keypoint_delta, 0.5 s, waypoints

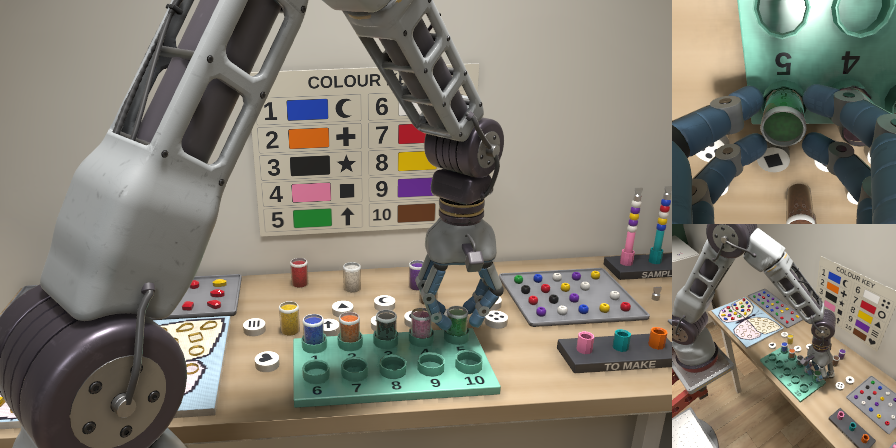R 161 479 790, 2 100 2, -100 2 -7, 25, tips 19 -20 146, 18 20 146, -18 20 146, -18 -21 146. Camera 537, -1 39 92, 100 3 0

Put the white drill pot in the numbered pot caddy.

R466435541504500499495499498t500500500i500501500m500501500r500499500
